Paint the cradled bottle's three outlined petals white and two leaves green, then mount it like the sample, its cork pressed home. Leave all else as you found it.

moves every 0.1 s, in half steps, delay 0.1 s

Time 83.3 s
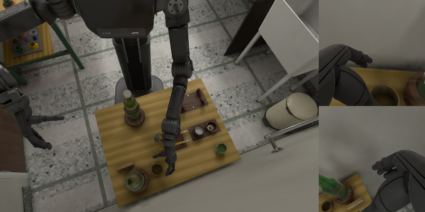C569 R421643282575565492461534415080t513490603i518589604m503590605r489590602l476588586e348628359 L507728262446571455436500577081t512511603i520411604m505410605r491467560l482468555e533693374

L497512499l501500497
L494526495t500495501
L489540491t500498500i500502500l500500499
L488546489t500493502i500505501m500504500r500500498l500500499
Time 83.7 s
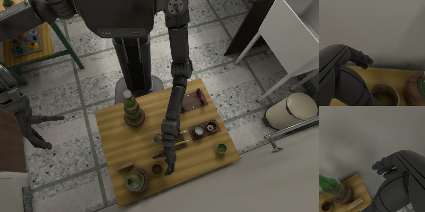C569 R421643282575565492461534415080t513490603i518589604m503590605r489590602l476588586e348628359 L507730262446571455436500577081t512508604i520413605m505413605r492467556l482467550e532693374

L487546492t500497500i500502500m500502500r500499500l500500501
L488540494t500496500i500504500m500505500l500500501
L491532494t500497500i500501500m500501500l501500500
L494526495t500492501i500504501m500504500r500500498l500500498
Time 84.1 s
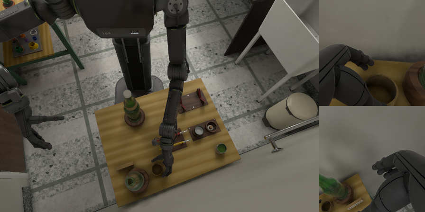C569 R421643282575565492461534415080t513490603i518589604m503590605r489590602l476588586e348628359 L504739260446571455436500577074t513503605i520417606m505416605r492466556l482467550e527692370

L496518498t500499500i501500500m500501500r500501500l500500499
Lt500495500i500503500m500504500r500500499
Lt500504499i500499499m500501500r500500501l500500501
Lt500499500i499500500m500503500
